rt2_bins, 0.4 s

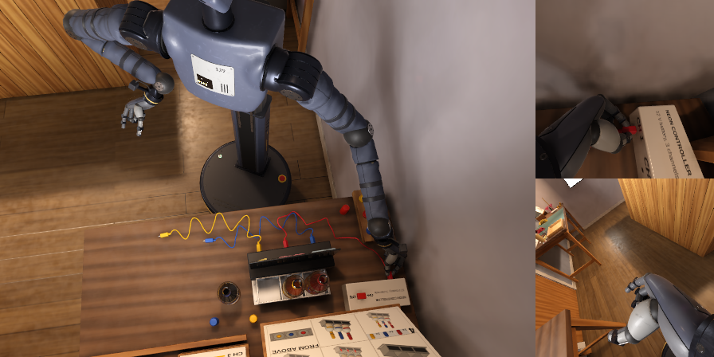R 218 -334 164, 83 3 -56, -20 -92 -35, 53, tips 15 0 124, 15 93 125, 6 43 74, -10 40 66, -22 39 59. L 351 724 43, 73 14 -67, 49 -78 37, 1, tips 12 -36 124, 16 -58 125, 7 -45 63, -10 -43 56, -22 -42 51. Base. Camera 640 340 1350, -33 -11 -94, -36 93 2

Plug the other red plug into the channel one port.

0 128 128 128 128 128 128 115 128 128 128 128 128 128 128 128 128 128 128 128 128 128 128 125 126 128 128 128 128 255 129 128 128 128 127 129 128 128 128 128 128 128 128 128 128 128 128 128
